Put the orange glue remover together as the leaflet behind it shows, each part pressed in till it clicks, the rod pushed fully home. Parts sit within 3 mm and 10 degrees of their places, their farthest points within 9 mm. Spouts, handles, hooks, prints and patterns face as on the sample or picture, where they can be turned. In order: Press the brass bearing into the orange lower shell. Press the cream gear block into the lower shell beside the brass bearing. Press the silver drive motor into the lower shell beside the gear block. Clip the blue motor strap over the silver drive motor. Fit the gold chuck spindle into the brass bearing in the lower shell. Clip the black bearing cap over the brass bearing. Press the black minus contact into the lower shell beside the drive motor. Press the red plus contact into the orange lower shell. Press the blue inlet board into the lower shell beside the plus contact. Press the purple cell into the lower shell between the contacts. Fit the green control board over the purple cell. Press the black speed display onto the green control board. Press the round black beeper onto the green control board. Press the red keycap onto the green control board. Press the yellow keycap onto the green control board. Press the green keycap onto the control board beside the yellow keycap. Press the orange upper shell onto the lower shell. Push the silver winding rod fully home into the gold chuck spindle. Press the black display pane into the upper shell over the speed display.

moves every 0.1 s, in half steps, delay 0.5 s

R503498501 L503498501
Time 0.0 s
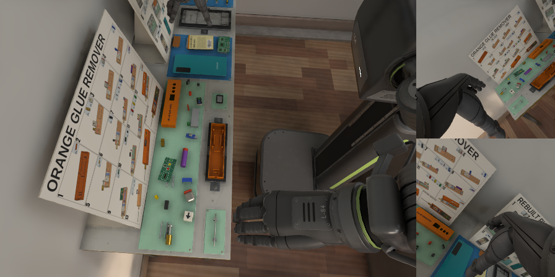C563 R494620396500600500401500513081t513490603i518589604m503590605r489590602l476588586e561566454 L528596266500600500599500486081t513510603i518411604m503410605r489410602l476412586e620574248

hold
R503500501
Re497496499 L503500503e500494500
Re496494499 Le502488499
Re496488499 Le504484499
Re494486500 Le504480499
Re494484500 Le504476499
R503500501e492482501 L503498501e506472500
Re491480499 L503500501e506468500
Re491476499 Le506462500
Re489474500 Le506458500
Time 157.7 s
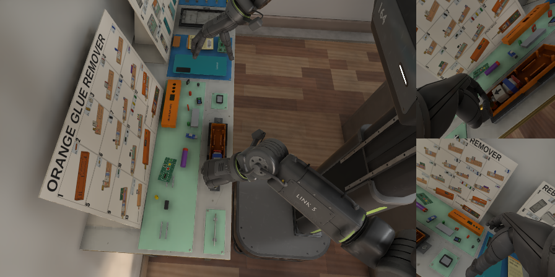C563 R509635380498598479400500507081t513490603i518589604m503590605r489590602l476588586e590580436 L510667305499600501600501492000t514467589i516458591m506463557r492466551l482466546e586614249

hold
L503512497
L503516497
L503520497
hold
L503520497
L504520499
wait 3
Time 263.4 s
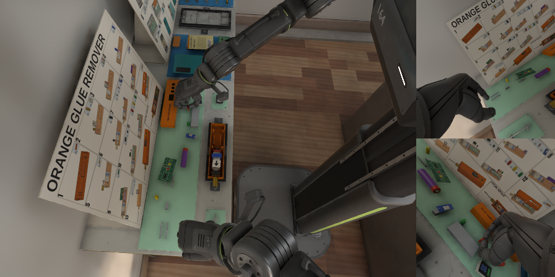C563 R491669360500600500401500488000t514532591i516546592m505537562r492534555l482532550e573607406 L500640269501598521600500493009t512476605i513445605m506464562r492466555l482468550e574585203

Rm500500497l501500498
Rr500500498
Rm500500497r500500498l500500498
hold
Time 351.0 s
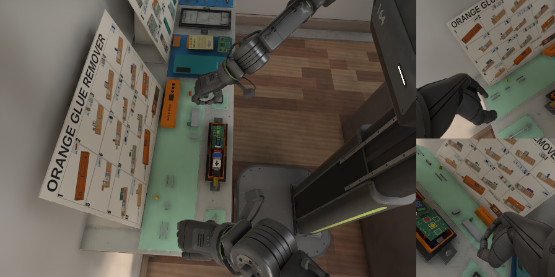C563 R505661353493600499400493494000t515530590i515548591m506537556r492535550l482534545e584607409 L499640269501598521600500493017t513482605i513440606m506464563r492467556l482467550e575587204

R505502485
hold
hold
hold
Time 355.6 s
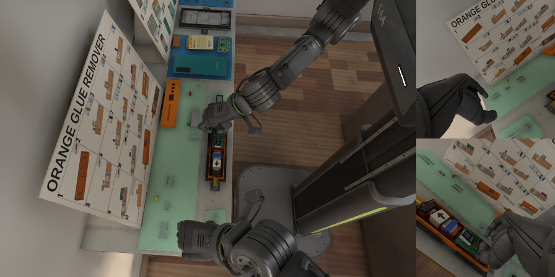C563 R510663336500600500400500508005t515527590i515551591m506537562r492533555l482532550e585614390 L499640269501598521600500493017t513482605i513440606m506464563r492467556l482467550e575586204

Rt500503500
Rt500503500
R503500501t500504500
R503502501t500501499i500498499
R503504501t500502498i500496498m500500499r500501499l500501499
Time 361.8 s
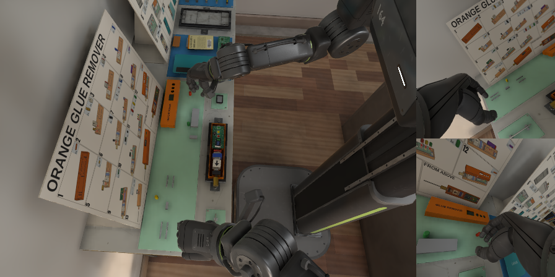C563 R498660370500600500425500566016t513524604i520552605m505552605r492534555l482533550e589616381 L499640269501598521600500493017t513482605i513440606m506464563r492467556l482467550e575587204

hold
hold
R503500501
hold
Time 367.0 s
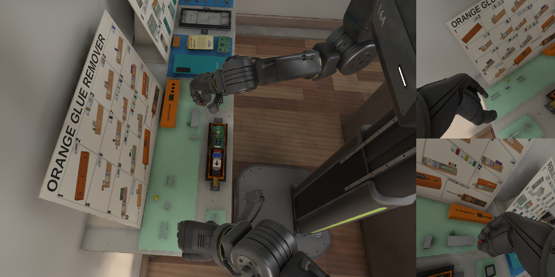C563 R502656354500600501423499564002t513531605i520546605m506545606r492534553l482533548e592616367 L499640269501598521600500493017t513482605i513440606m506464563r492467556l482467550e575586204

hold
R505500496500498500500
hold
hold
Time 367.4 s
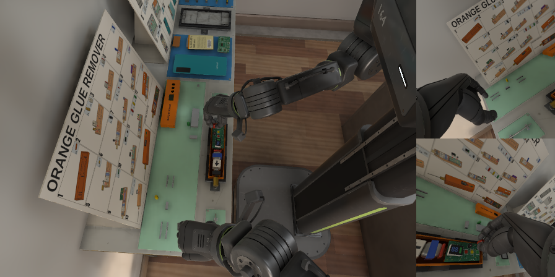C563 R511656337500600501415499552002t513531605i520546605m506545606r492534553l482533548e597615363 L499640269501598521600500493017t513482605i513440606m506464563r492467556l482467550e575586204

hold
hold
hold
R501500504
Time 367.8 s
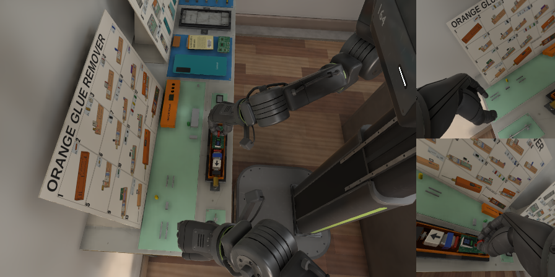C563 R513657333500600500413500549002t513531605i520546605m506545606r492534553l482533548e598615363 L499640269501598521600500493017t513482605i513440606m506464563r492467556l482467550e575587204

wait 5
R501500504
R501502504
R501508504
R503514503
R503516501
R503514501
R503510501
hold
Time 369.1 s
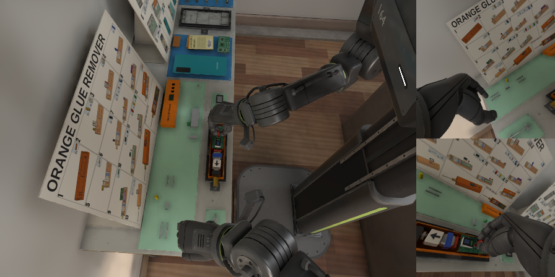C563 R513657334500600501413500549002t513531605i520546605m506545606r492534553l482533548e598615363 L499640269501598521600500493017t513482605i513440606m506464563r492467556l482467550e575586204

hold
hold
hold
Rt500501500i500499500
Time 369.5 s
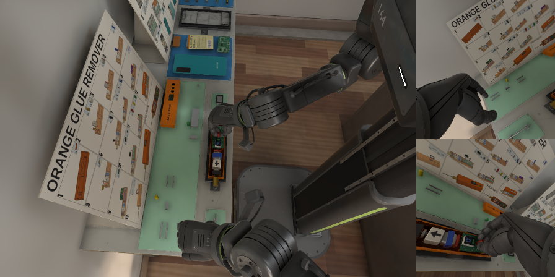C563 R513659334500600501413500549002t513531605i520546605m506545606r492534553l482533548e598615363 L499640269501598521600500493017t513482605i513440606m506464563r492467556l482467550e575586204

Rt499500500i500499500m500499500
Rt500499500i500501500m500501500
Rt500499500i500502500m500502500
Rt500498500i500503500m500503500
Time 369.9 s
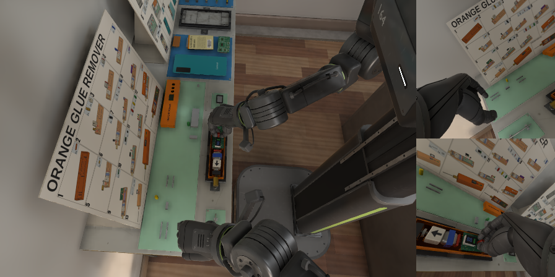C563 R513660334500600501413500549002t513531605i520546605m506545606r492534553l482533548e598615363 L499640269501598521600500493017t513482605i513440606m506464563r492467556l482467550e575586204

Rt500497500i500504500m500504500
Rt500496500i500506500m500507500r500500501l500500501
Rm500505500r500500502
Ri500503500
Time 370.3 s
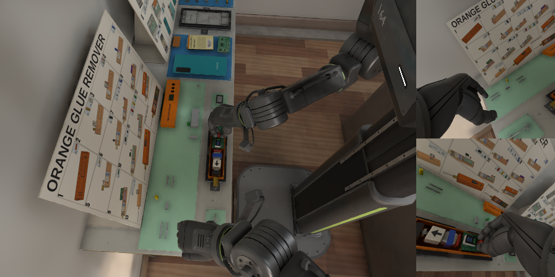C563 R513660334500600501413500549004t513530605i520546606m506546606r492534553l482533548e598615363 L499640269501598521600500493017t513482605i513440606m506464563r492467556l482467550e575586204

Rl501500501
Rr500500501
R501496502
R499490504496500501500
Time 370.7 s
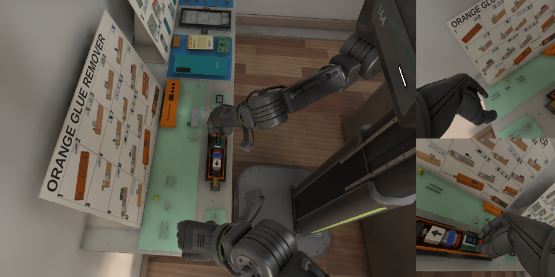C563 R513660334500600501413500549011t513527605i520551606m506550606r492534553l482533548e598615363 L499640269501598521600500493017t513482605i513440606m506464563r492467556l482467550e575586204

R496482506494500500500
R491480512487500500500
R486484515482500502500
R483492517480500503500
R486496515484500502500
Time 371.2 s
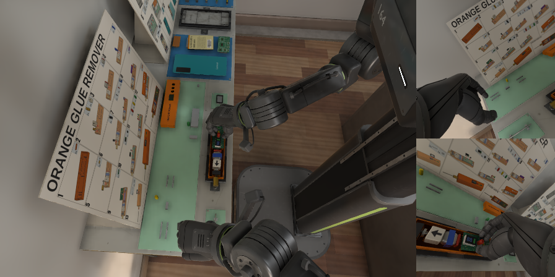C563 R513660334500600501413500549016t513525605i520553606m506553606r492534555l482533550e598615363 L499640269501598521600500493017t513482605i513440606m506464563r492467556l482467550e575586204

R491498510
R496498506494500500500
hold
hold
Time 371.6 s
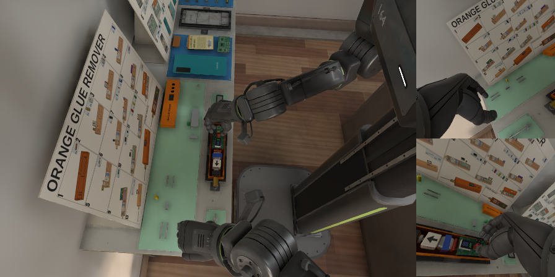C563 R511657335500600494413503549016t513525605i520554606m506553606r492534555l482533550e598615364 L499640269501598521600500493017t513482605i513440606m506464563r492467556l482467550e575586204

hold
hold
hold
R503502501
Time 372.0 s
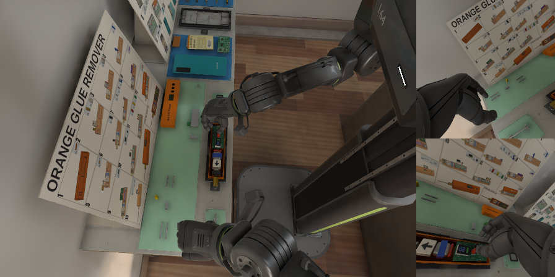C563 R510657336499599488413505548016t513525605i520554606m506553606r492534555l482533550e598615366 L499640269501598521600500493017t513482605i513440606m506464563r492467556l482467550e575586204

R502506499
R502508499
R501510502
R501510502500502500500
R501512504
hold
Rt501501500
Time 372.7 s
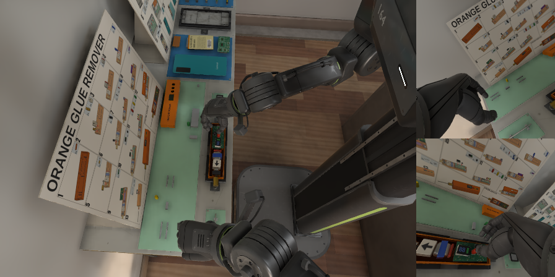C563 R510658336499599487413505548016t513525605i520554606m506553606r492534555l482533550e598615366 L499640269501598521600500493017t513482605i513440606m506464563r492467556l482467550e575586204

R501512502
hold
Rt501502499
hold
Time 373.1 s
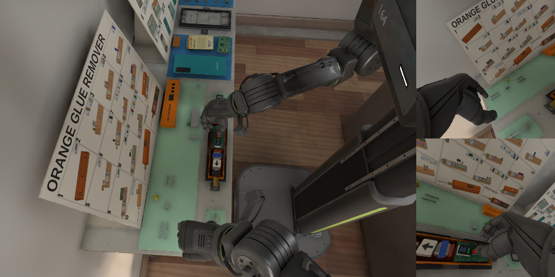C563 R510658336499599487413505549016t512525605i520554606m506553606r492534555l482533550e598615366 L500639269501598521600500493017t513482605i513440606m506464563r492467556l482467550e575586204

Rt501503499
hold
Rt502503500
R501512504t502504500
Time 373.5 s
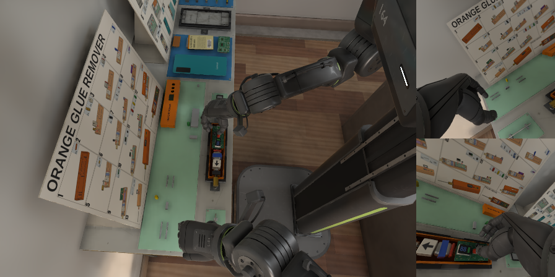C563 R510658336499599487413506549017t512524605i520554606m506553606r492534555l482533550e598615366 L500639269501598521600500493017t513482605i513440606m506464563r492467556l482467550e575586204

R501516504
R501520504
Rt502504500
R499522503
hold
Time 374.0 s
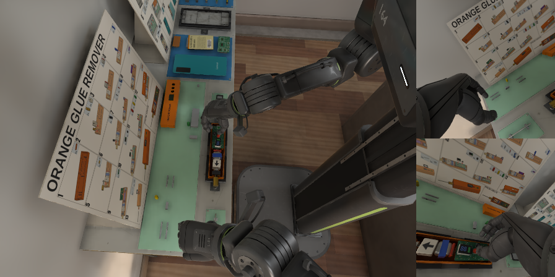C563 R510658336499599487413506549017t512524604i520554606m506553606r492534555l482533550e598615366 L500639269501598521600500493017t513482605i513440606m506464563r492467556l482467550e575586204

hold
hold
R499524503
R499526504
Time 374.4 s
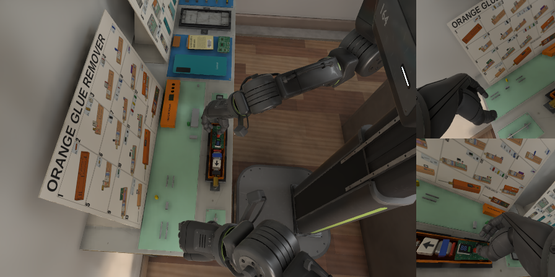C563 R510658336499599487413506549016t512525604i520554606m506553606r492534555l482533550e598615366 L500639269501598521600501493017t513482605i513440606m506464563r492467556l482467550e575586204

R499528504t503504501
R499530504
R498530505503500501500t503503501
hold
R497530503
Rt502501500
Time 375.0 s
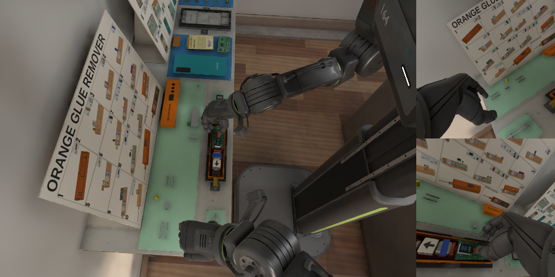C563 R510658335499599487413506549015t512526604i520554606m506553606r492534555l482533550e598615366 L500639269501598521600501493017t513482605i513440606m506464563r492467556l482467550e575586204

hold
hold
Rt503501500
R498528505
R498522505
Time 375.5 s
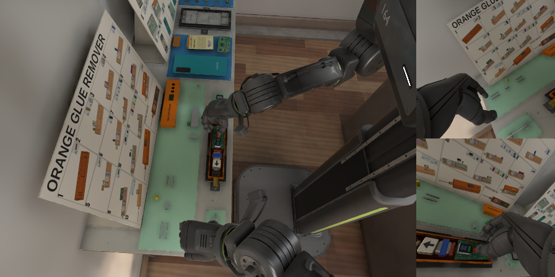C563 R510658336499599487413506548014t513527605i520554606m506553606r492534555l482533550e598615366 L500639269501598521600501493017t513482605i513440606m506464563r492467556l482467550e575587204

R497512503t503500501
R493498498503498501500
R488482491503494501500
R473474471503486501500
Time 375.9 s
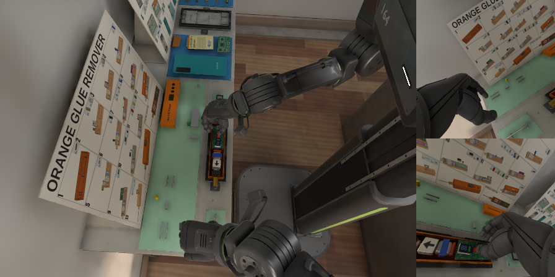C563 R510658335499599487413506548015t512526604i520554606m506553606r492534555l482533550e598615366 L500639269501598521600501493017t513482605i513440606m506464563r492467556l482467550e575586204

R456468452505478502500t501500500e447504487
R440476430507466502500t498499500e414506492
R427486418507458502500e389502498
R417496408507454502500e370496505
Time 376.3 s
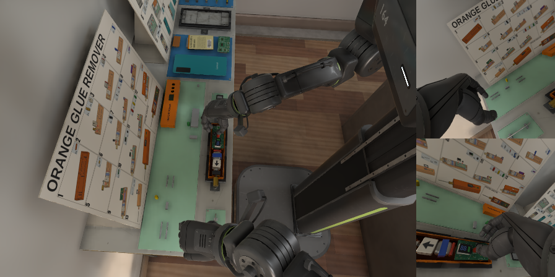C563 R510658336500599487413506548015t513526605i520554606m506553606r492534555l482533550e598616366 L500639269501598521600501493017t513482605i513440606m506464563r492467556l482467550e575587204

R413502403507452502500e362488504
R411510402507450502500e351476505
R413516401508450504500e346462503
R413520403508450504500e344448497
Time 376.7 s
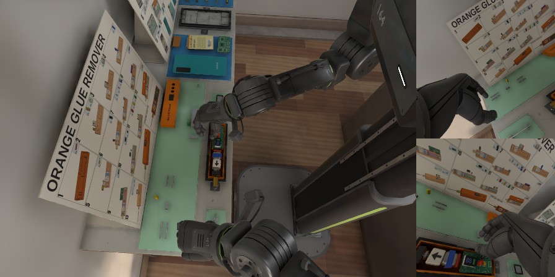C563 R503654328501600490407504537015t514526605i520554606m506553606r492534555l482533550e587616364 L499639269501598521600500493017t513482605i513440606m506464563r492467556l482467550e575586204

R418522410506454504500e351436486
R427520424505460502500e376436478
R441516440503468503500e403440472
R462510463501478502500e435456478
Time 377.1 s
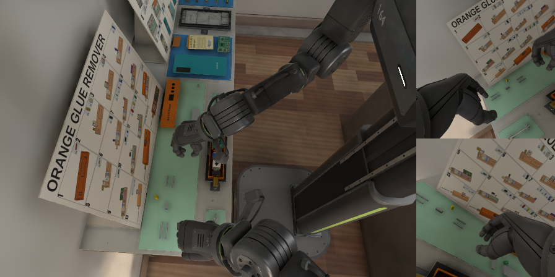C563 R491655315502600494401503516016t513525605i520554606m506553606r492534555l482533550e571615364 L499639269501598521600500493017t513482605i513440606m506464563r492467556l482467550e575587204

R478504478e460470489
R491502493498494501500e477484495
hold
R500498500
